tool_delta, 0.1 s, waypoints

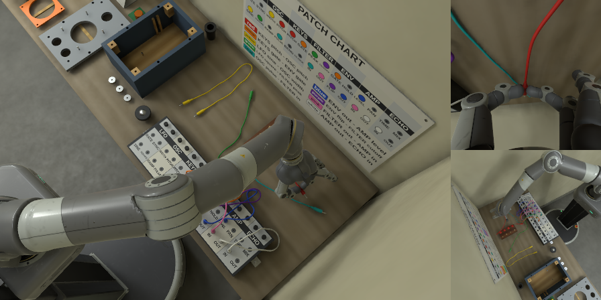R 213 1144 257, 27 92 -29, 84 -8 54, 3, tips 0 -16 158, 30 98 175, 0 11 160, -30 99 175. Base. Camera 1184, -2 95 32, 100 2 0

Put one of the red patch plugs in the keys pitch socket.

R495499478500500500497t500509495i500498501m500486492r500495502 B500500500
